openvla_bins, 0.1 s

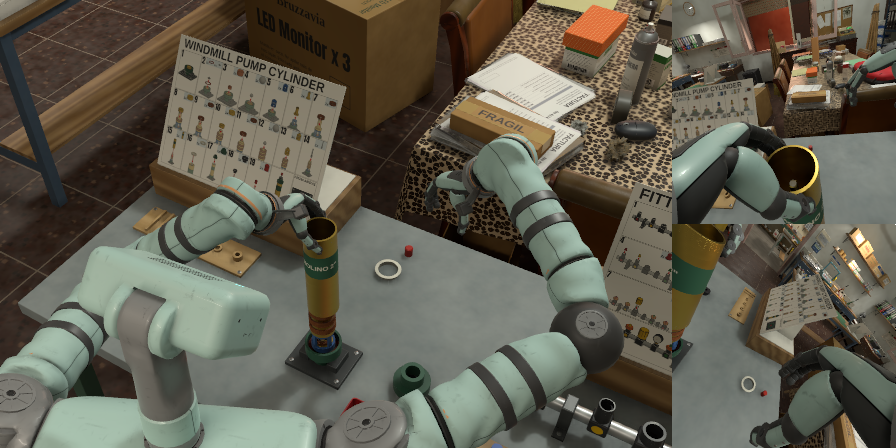R 189 -13 1300, 2 72 69, -57 -56 60, 60, tips 13 3 104, 20 76 105, 5 75 105. L -29 17 1245, 55 63 55, -6 69 -72, 50, tips 14 -8 105, 20 -70 105, 5 -70 105. Base. Camera 1214, -1 -72 -69

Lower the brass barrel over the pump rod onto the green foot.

128 128 128 128 128 128 190 128 128 128 128 128 128 128 128 128 128 127 127 128 128 128 110 128 128 128 128 128 128 128 128 128 128 128 128
